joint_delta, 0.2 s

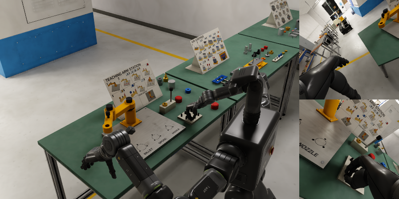R joints 75 76 -99 101 -132 41 -123, 469 -431 40, 0 0 -100, 99 -17 0, 3, tips 16 38 123, 24 57 125, 6 54 125, -10 40 64, -21 39 57. L joints 4 98 25 101 95 -80 14, 401 477 383, 0 0 -100, -100 1 0, 96, tips 15 12 123, 21 -106 124, 4 -106 125, -13 -107 122, -28 -104 102. Torso joints 324. Base. Camera -247 1076 1234, 48 -70 -53, -83 -55 -3

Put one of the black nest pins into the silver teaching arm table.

R526506502519519527489497t501513495i499493497m500494497r500500497l501500498 B500500500
